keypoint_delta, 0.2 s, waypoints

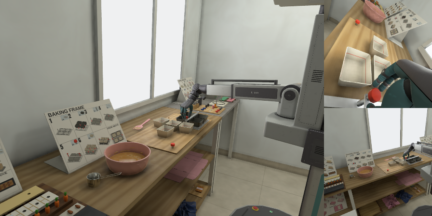R 207 477 1606, 0 100 0, -80 0 -60, 33, tips 15 24 122, 24 71 123, 6 72 123, -9 31 78, -18 32 70. Base. Camera 570, 1 25 97, 100 -4 0

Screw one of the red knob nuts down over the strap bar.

R500500501497499495504499501t500501500i500501500m500499500r500499499l500500500 B500500500
